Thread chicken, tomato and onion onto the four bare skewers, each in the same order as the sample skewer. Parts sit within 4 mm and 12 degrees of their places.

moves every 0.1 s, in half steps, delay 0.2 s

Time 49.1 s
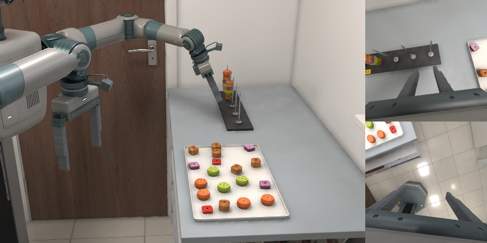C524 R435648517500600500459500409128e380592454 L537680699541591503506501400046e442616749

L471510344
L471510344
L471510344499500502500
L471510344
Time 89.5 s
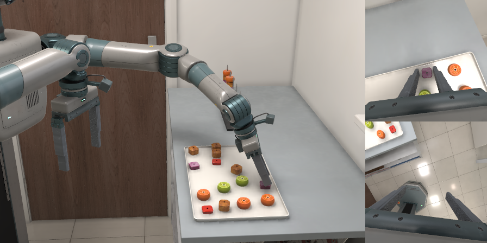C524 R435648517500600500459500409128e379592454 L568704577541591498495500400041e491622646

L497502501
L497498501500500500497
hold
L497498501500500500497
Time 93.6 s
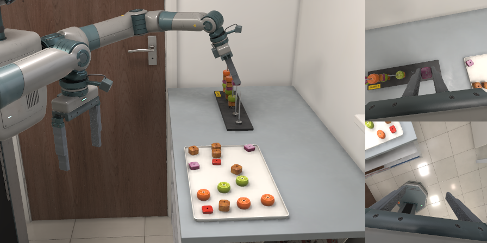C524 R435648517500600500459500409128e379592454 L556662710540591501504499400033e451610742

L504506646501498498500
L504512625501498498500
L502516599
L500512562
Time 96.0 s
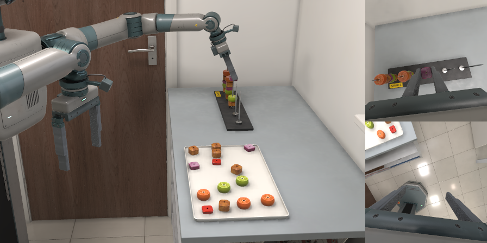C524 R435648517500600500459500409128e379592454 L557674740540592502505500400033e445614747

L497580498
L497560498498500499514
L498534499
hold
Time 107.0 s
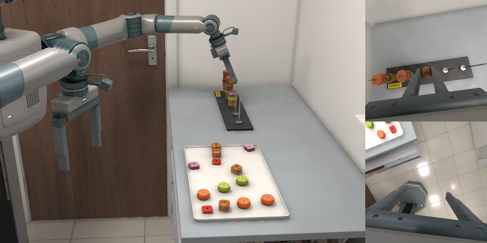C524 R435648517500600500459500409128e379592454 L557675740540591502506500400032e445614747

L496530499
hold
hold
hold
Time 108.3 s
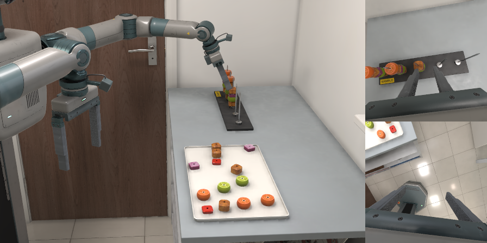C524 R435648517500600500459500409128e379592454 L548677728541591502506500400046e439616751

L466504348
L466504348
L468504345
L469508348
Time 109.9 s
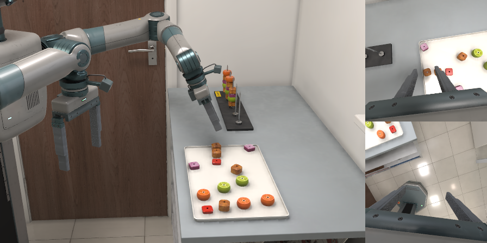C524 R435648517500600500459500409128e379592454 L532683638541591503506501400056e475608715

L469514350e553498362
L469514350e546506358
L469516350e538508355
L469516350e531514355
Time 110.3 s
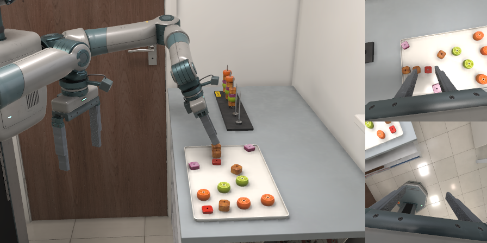C524 R435648517500600500459500409128e379592454 L527685611540591503506501400056e487607689

L469520350e522514350
L468522352
L468526352
L467532358
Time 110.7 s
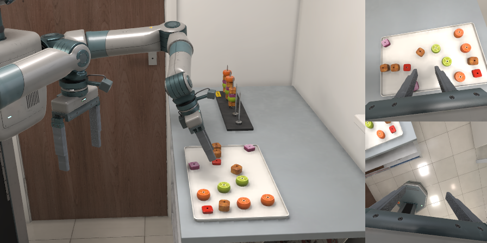C524 R435648517500600500459500409128e379592454 L523688588540591503506501400056e491609666

L471534380
L477532408
L485522442
hold
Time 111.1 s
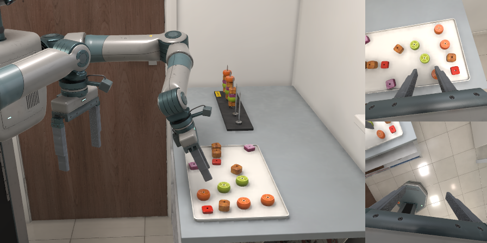C524 R435648517500600500459500409128e379592454 L519693568540592503506501400056e492612650

hold
L498500499
hold
hold
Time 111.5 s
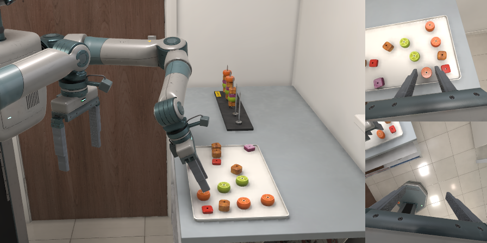C524 R435648517500600500459500409128e379592454 L518696561540591503506501400056e491615642

hold
hold
L498498506
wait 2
L499498504
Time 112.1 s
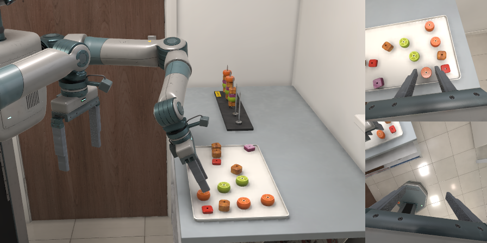C524 R435648517500600500459500409128e379592454 L518696561540591503506500400056e491615643

hold
hold
L501526503
L501550503498500499497e499528494
L501560503
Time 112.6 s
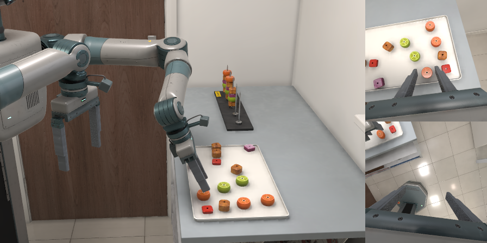C524 R435648517500600500459500409128e379592454 L518696562541591503506500400056e491615643

L499550502
L499532502500502500497
hold
L499504502500500500497
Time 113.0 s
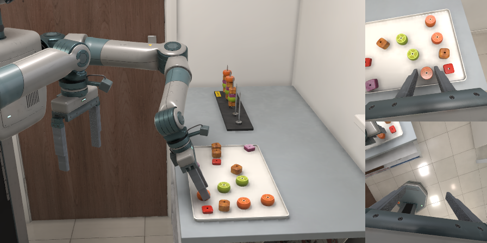C524 R435648517500600500459500409128e379591454 L518705562541591502506500400050e491620642

hold
L499498502500500500497
hold
L499498502500500500497
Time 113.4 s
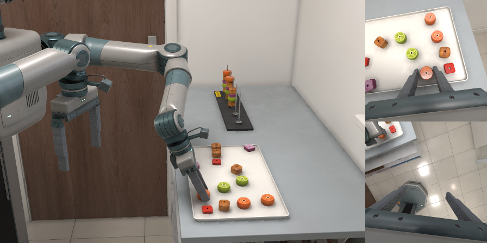C524 R435648517500600500459500409128e379591454 L518706562541591502506500400044e491620642

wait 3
L499498502500500500497
L499498502500500500496
L499498502500500500509
hold
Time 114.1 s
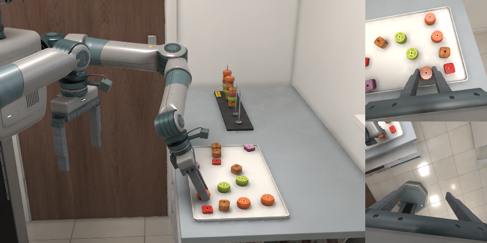C524 R435648517500600500459500409128e379591454 L518706562541591503506500400041e491620642

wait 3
L498472503
L500444507
L505412529
L511398560
L520404597e506438600
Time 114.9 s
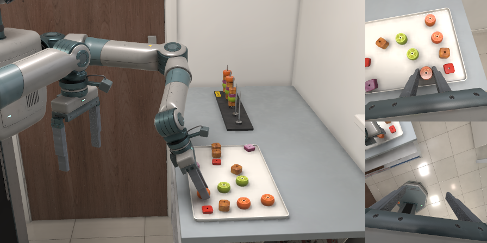C524 R435648517500600500459500409128e379591454 L518701562541591502506500400041e491616644

L525420622
L530440640
L530454647
L532462651
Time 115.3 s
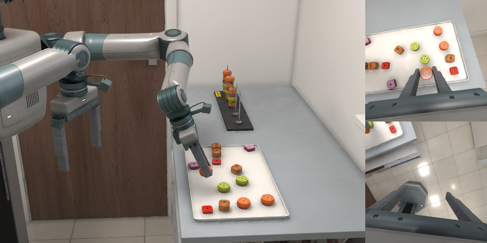C524 R435648517500600500459500409128e379592454 L521687576541591502505500400041e492608661

L531468652e476486642
L531472652e469490642
L531474652e462494638
L533476653e455496633
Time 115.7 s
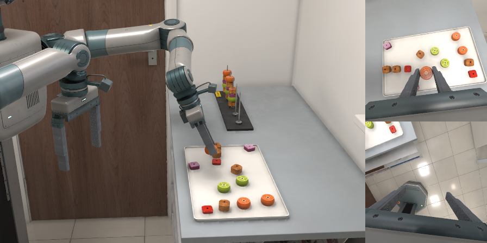C524 R435648517500600500459500409128e379592454 L526682599541591502505500400041e488605684

L533478653e450498627
L533478653
L531478652
L531478652
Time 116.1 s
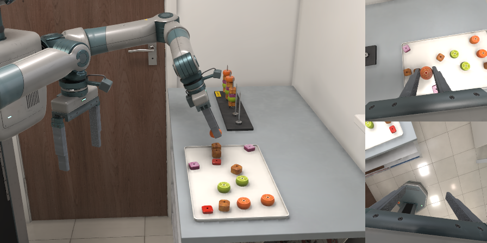C524 R435648517500600500459500409128e379592454 L532678623541591502505500400041e480605705

L531478652
L531478652e431508598
L531478652
L531478652
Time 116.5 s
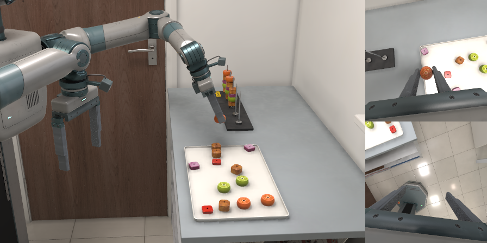C524 R435648517500600500459500409128e379592454 L536675644540591502505500400041e472606719

L531476652
L531478652
L531476652
L532478651e445512550
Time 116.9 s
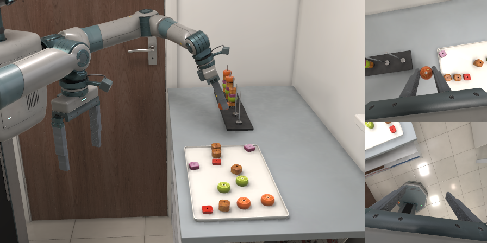C524 R435648517500600500459500409128e379592454 L542672670540592502505500400041e459609736

L532478651e451508542
L532478651e458506535
L530478651e461506530
L531478652
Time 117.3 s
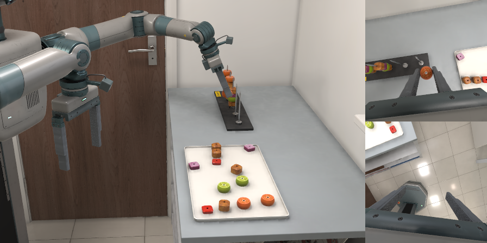C524 R435648517500600500459500409128e379592454 L547669694540592502505500400041e450611743

L531478652
L531482652
L530484647
L525490629
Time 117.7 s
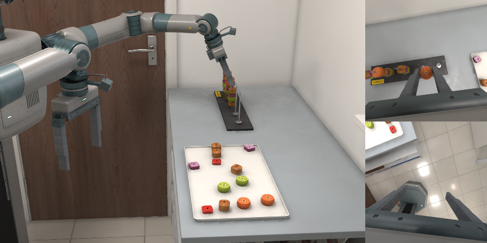C524 R435648517500600500459500409128e379592454 L553666718540592502505500400041e446612746

L520496604
L511498567
hold
hold
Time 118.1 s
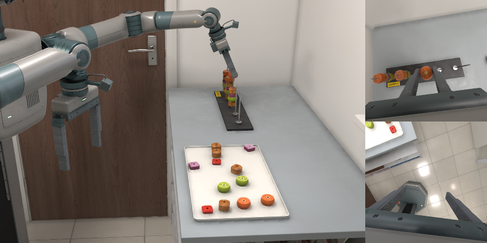C524 R435648518500600500459500409128e379592454 L556665736540592502505500400041e445612747

hold
hold
hold
hold
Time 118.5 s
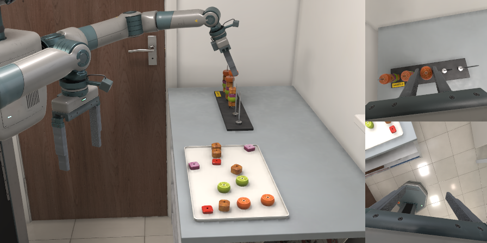C524 R435648517500600500459500409128e379592454 L557665740541591503506500400041e445612747

hold
L498494496
L496494495
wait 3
L498504499
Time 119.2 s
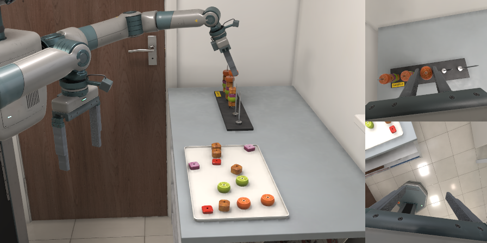C524 R435648517500600500459500409128e379592454 L557665740541591503506500400041e445612747

L498512499
L498524499
L497534498
L496548499
L496558499
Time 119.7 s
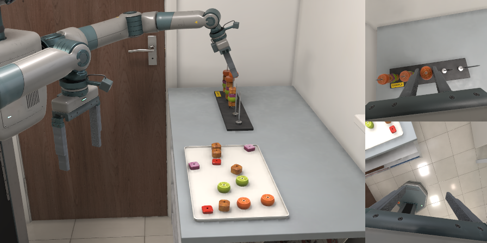C524 R435648517500600500459500409128e379592454 L557668740540591503506500400041e445613747

L497558501
L498548499498500499515
L497530498
hold
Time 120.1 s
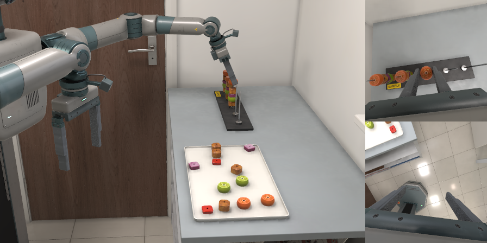C524 R435648517500600500459500409128e379592454 L557678740540591503506500400056e445615747

hold
hold
hold
L485476497
L471458490
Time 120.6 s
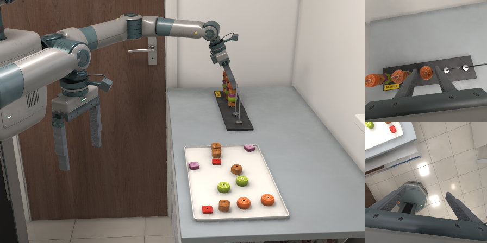C524 R435648517500600500459500409128e379592454 L557680740541591502506500400056e445615747

L452452461500502500500
L440464424500506500500
L443480390500510500500
L453496368500514500500
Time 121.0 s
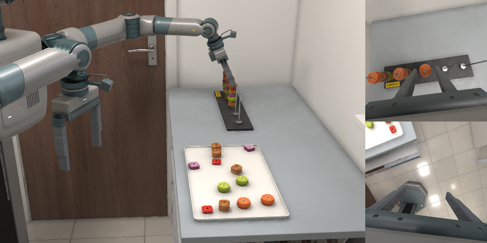C524 R435648518500600500459500409128e379592454 L553675737541591502505500400056e440615750

L465506357500518500500
L474512351500520500500
Re502500501 L479514350500522500500e538488475
L482514349499524502500
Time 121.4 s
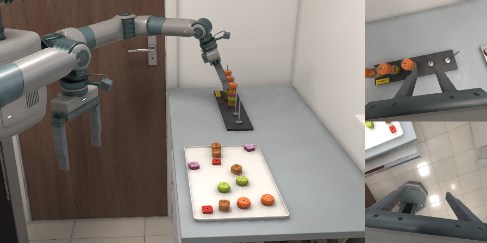C524 R435648517500600500459500409128e379592454 L547674720541591500499500400056e439616751

L484514350499524502500
L486514350499526502500
L489516349500526500500
L492516349500526500490
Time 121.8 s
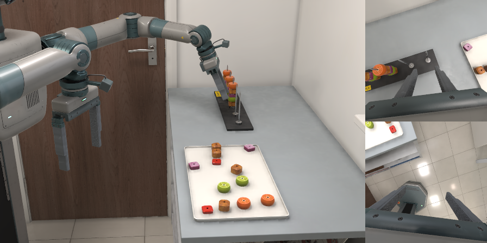C524 R435648517500600500459500409128e379592454 L544677694540591495486500401056e447613745

L492516349498526499500e568484440
L494518350497526501500
L495518351497526501500
L496518349500526500500
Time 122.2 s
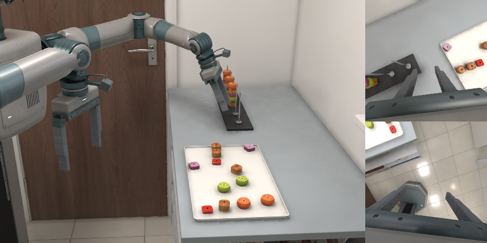C524 R435648517500600500459500409128e379592454 L543680671539591489472501404056e458611737

L499518349500526500500
L501520350500526500500e573492407
L503520351498524499500
L504522352498524499500
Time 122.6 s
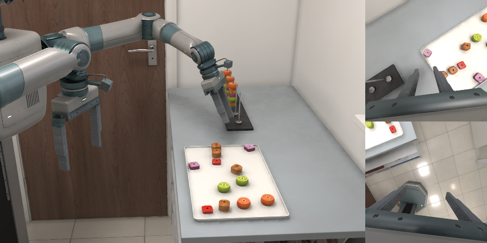C524 R435648517500600500459500409128e379591454 L544683651537592485461500408046e466610728

L506522353498522499500
L509526352500522500500
L510532354500520500500e559512378
L510538358500520500500e552518381
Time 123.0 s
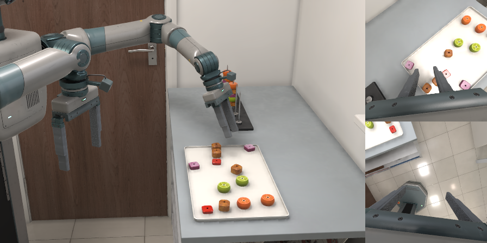C524 R435648517500600500459500409128e379592454 L545687625535591479448500415046e479610709

L507538380498516499500e540520399
L503536408e530520419
L499528447
hold
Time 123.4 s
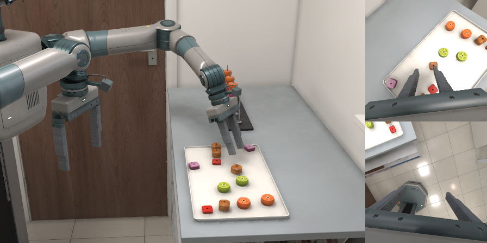C524 R435648517500600500459500409128e379591454 L547693604532592476440500420046e486613692

L498504492
hold
hold
hold
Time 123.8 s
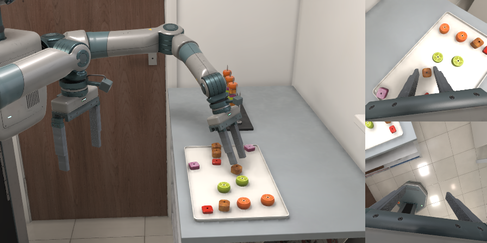C524 R435648517500600500459500409128e379591454 L547696599532591475439500421046e487614689

L498524499500506500500
L498548499500510500497
L498558499500510500500
L498548499501506498497
L498530499
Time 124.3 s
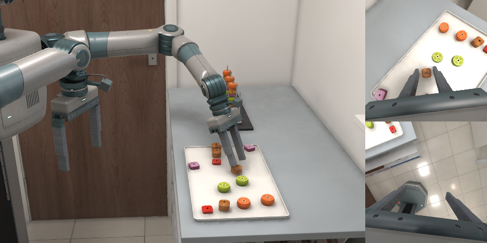C524 R435648517500600500459500409128e379591454 L547700598531591474436500423043e487617689

L497514501501502498497
L497504501
L497500501500500500497
L497498501
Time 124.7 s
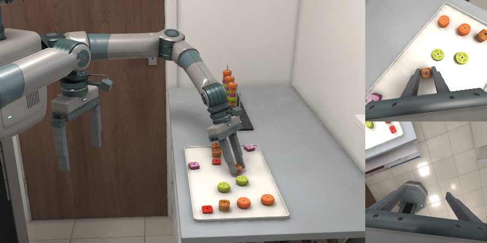C524 R435648517500600500459500409128e379591454 L547705598531591474435500424037e488619688

L497498501500500500497
hold
hold
L499496502498500499497
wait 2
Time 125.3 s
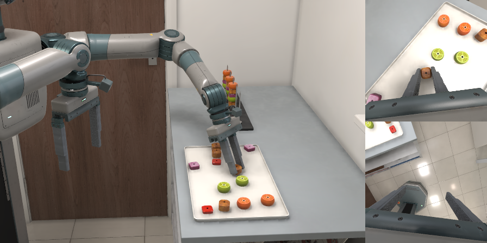C524 R435648517500600500459500409128e379591454 L547705598531591474435500424032e488619688

hold
L497472501
L496446507
L492418533500494500500
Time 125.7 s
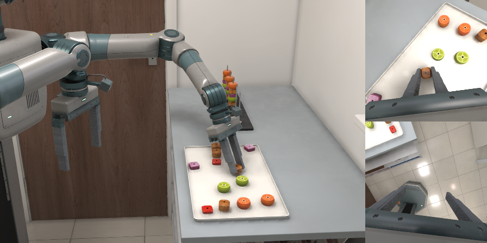C524 R435648517500600500459500409128e379591454 L547705598531591473435500424032e487619689

L488408569500488500500e479454561
Re504506501 L487412604500482500500e468454584
L486424627500480500500
L490440639501476503500
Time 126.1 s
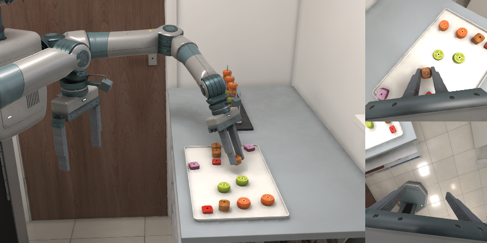C524 R435648517500600500459500409128e379591454 L546694604532591474437500422032e485612697

L494446647501474503500
L499450648502472501500
L502452650500470500500
L505454649500470500500e443492582
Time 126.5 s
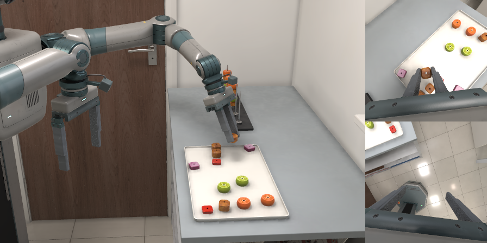C524 R435648517500600500459500409128e379592454 L545684625535591478448500415032e476609714

L508456651500468500500e443492575
L511456651502468501500
L512458652502468501500
L516456650502468501500
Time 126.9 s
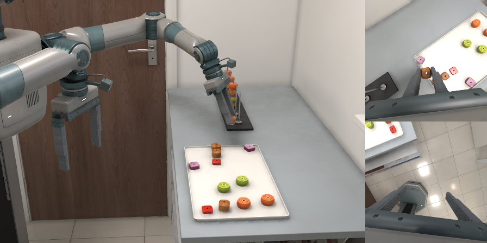C524 R435648517500600500459500409128e379592454 L546677649538591484462500407032e466608727

L518458651500468500500
L521458650500468500500
L524460650500470500500
L526462649503470499500
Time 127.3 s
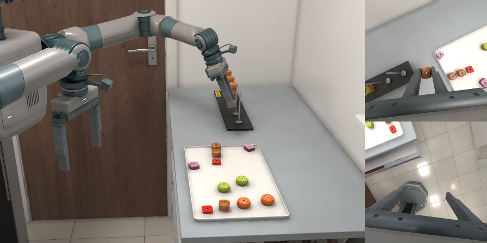C524 R435648517500600500459500409128e379592454 L549672669539591490477500403032e460609735

L528464650503472499500e473498523
L531470650503474499500e475496520
L532476648501476498500
L529488627501480498500
